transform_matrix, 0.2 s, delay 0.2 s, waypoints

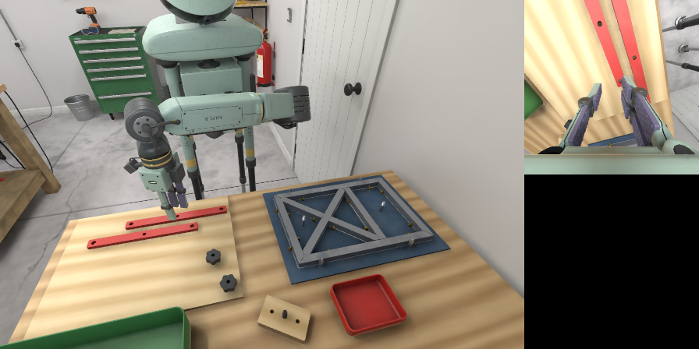R 599 -174 966, 0 1 -100, -90 43 0, 33. Base. Camera 1090 -77 1428, -75 21 -63, 28 96 -2
matrix: -0.432 -0.902 0.004 0.599 -0.902 0.432 0.007 -0.174 -0.008 0.000 -1.000 0.966; gripper: 0.033
base: 0.000 0.000 0.000

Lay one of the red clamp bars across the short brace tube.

matrix: -0.096 -0.995 0.002 0.578 -0.995 0.096 0.002 -0.268 -0.002 -0.002 -1.000 0.947
